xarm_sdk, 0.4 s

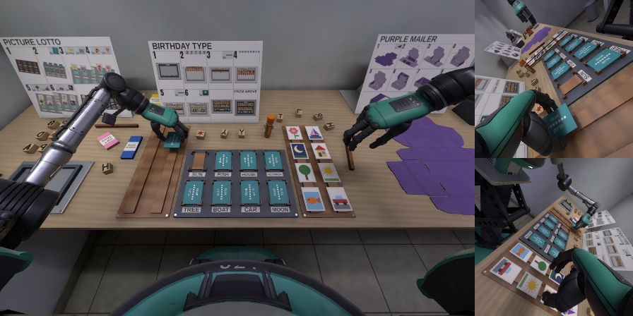R 397 -333 169, 1 0 -100, 0 100 0, 44, tips 15 17 124, 24 76 125, 6 77 125, -10 40 67, -21 39 59. L 518 236 58, 1 0 -100, -1 100 0, 52, tips 15 -12 124, 24 -79 126, 6 -79 125, -10 -41 59, -22 -41 54. Base. Head 0 48. Camera 127 0 494, 57 0 -82, 0 -100 0
right.set_servo_cartesian([396.8, -333.3, 169.4, 180.0, 0.6, 179.8])
right.set_gripper_position(393)
right.move_thumb(15.1, 17.0, 124.4)
right.move_index(23.7, 76.2, 125.3)
right.move_middle(6.4, 76.6, 125.1)
right.move_ring(-10.0, 40.2, 66.5)
right.move_little(-21.3, 39.3, 59.2)
left.set_servo_cartesian([517.9, 235.8, 57.8, 179.7, 0.3, -179.7])
left.set_gripper_position(463)
left.move_thumb(15.1, -11.9, 124.3)
left.move_index(23.7, -79.2, 125.7)
left.move_middle(6.3, -79.2, 125.4)
left.move_ring(-9.8, -41.1, 59.3)
left.move_little(-21.5, -40.6, 53.7)
base.move(0.0, 0.0, 0.0)
head.move(0.1, 48.4)

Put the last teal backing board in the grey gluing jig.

right.set_servo_cartesian([397.0, -333.4, 169.3, 180.0, 0.6, 179.8])
right.move_thumb(15.1, 17.6, 124.9)
right.move_index(23.7, 76.3, 125.2)
right.move_middle(6.4, 76.6, 124.8)
right.move_ring(-10.1, 41.0, 66.0)
right.move_little(-21.0, 39.4, 59.2)
left.set_servo_cartesian([457.7, 156.4, 55.7, 180.2, -0.1, -179.6])
left.set_gripper_position(333)
left.move_thumb(15.2, -18.4, 123.7)
left.move_index(23.5, -76.0, 125.4)
left.move_middle(6.3, -76.1, 125.5)
left.move_ring(-10.6, -41.8, 58.6)
left.move_little(-21.2, -40.4, 53.7)
base.move(-0.1, 0.0, 0.0)
